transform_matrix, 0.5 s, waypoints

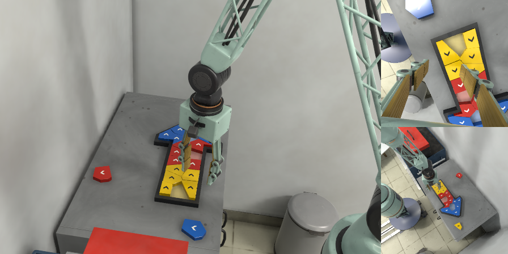R 499 -229 81, 0 -3 -100, 89 -45 1, 81. Base. Camera 469 628 886, 6 -80 -60, -99 -14 8
matrix: 0.453 0.891 -0.005 0.499 0.891 -0.453 -0.027 -0.229 -0.026 0.008 -1.000 0.081; gripper: 0.081
base: 0.000 0.000 0.000

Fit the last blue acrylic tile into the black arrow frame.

matrix: 0.118 0.993 -0.003 0.486 0.993 -0.118 0.002 -0.074 0.001 -0.003 -1.000 0.065
